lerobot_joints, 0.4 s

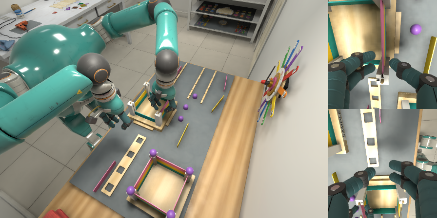R joints 130 64 -71 106 111 -99 -111, 470 -116 173, 0 0 -100, -100 -8 0, 22, tips 0 -20 146, 12 19 146, -12 19 146. L joints 140 48 -99 82 -59 85 59, 534 59 114, -11 0 -99, 99 1 -11, 22, tips 0 20 145, 12 -19 146, -12 -19 147. Torso joints 343. Camera 774 -295 651, -34 51 -79, 85 52 -3
{"right_j1.pos": 130.5, "right_j2.pos": 63.6, "right_j3.pos": -71.4, "right_j4.pos": 105.7, "right_j5.pos": 110.5, "right_j6.pos": -98.9, "right_j7.pos": -111.1, "right_grip.pos": 17, "right_thumb_x.pos": 0.0, "right_thumb_y.pos": -20.0, "right_thumb_z.pos": 145.7, "right_index_x.pos": 11.5, "right_index_y.pos": 18.7, "right_index_z.pos": 146.4, "right_middle_x.pos": -11.5, "right_middle_y.pos": 18.9, "right_middle_z.pos": 146.3, "left_j1.pos": 140.5, "left_j2.pos": 47.9, "left_j3.pos": -99.0, "left_j4.pos": 82.4, "left_j5.pos": -58.8, "left_j6.pos": 85.2, "left_j7.pos": 59.0, "left_grip.pos": 17, "left_thumb_x.pos": 0.0, "left_thumb_y.pos": 20.0, "left_thumb_z.pos": 145.2, "left_index_x.pos": 11.5, "left_index_y.pos": -19.1, "left_index_z.pos": 146.3, "left_middle_x.pos": -11.5, "left_middle_y.pos": -19.0, "left_middle_z.pos": 146.6, "t1.pos": 343.5}

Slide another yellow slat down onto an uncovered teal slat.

{"right_j1.pos": 130.8, "right_j2.pos": 55.3, "right_j3.pos": -72.4, "right_j4.pos": 94.3, "right_j5.pos": 106.4, "right_j6.pos": -99.4, "right_j7.pos": -114.7, "right_grip.pos": 17, "right_thumb_x.pos": 0.0, "right_thumb_y.pos": -20.4, "right_thumb_z.pos": 145.5, "right_index_x.pos": 11.5, "right_index_y.pos": 18.2, "right_index_z.pos": 146.4, "right_middle_x.pos": -11.5, "right_middle_y.pos": 18.4, "right_middle_z.pos": 146.2, "left_j1.pos": 142.7, "left_j2.pos": 52.3, "left_j3.pos": -98.3, "left_j4.pos": 78.0, "left_j5.pos": -60.6, "left_j6.pos": 89.4, "left_j7.pos": 50.3, "left_grip.pos": 18, "left_thumb_x.pos": 0.0, "left_thumb_y.pos": 20.1, "left_thumb_z.pos": 145.1, "left_index_x.pos": 11.5, "left_index_y.pos": -19.3, "left_index_z.pos": 146.3, "left_middle_x.pos": -11.5, "left_middle_y.pos": -19.4, "left_middle_z.pos": 146.6, "t1.pos": 343.3}
